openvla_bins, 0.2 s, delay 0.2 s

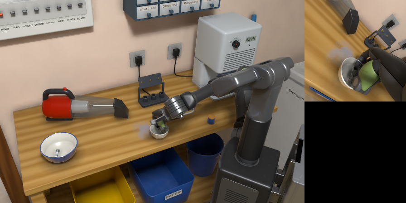R 28 113 1223, -1 81 59, -37 -54 75, 5, tips 19 35 97, 22 61 96, 6 50 64, -12 47 57, -25 45 53. Camera 1722, 1 -81 -58

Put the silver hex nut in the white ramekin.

128 128 128 128 128 128 26 128 126 129 128 129 128 128 128 128 128 128 128 128 128 128
